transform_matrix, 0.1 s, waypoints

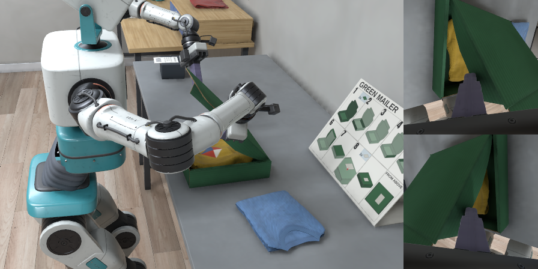R 416 -161 180, 0 65 -76, -26 -74 -62, 0. L 416 126 180, 0 -65 -76, 26 -74 62, 0. Base. Camera 40 -1216 824, 24 83 -50, 96 -26 3
right matrix: 0.967 -0.256 -0.003 0.416 -0.194 -0.738 0.647 -0.161 -0.168 -0.625 -0.763 0.180; gripper: 0.000
left matrix: 0.964 0.264 0.003 0.416 0.204 -0.736 -0.646 0.126 -0.168 0.624 -0.763 0.180; gripper: 0.000
base: 0.000 0.000 0.000

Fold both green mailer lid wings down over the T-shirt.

right matrix: 0.969 -0.245 -0.005 0.411 -0.186 -0.747 0.638 -0.161 -0.161 -0.618 -0.770 0.171
left matrix: 0.964 0.265 0.003 0.411 0.205 -0.740 -0.640 0.126 -0.167 0.618 -0.768 0.172
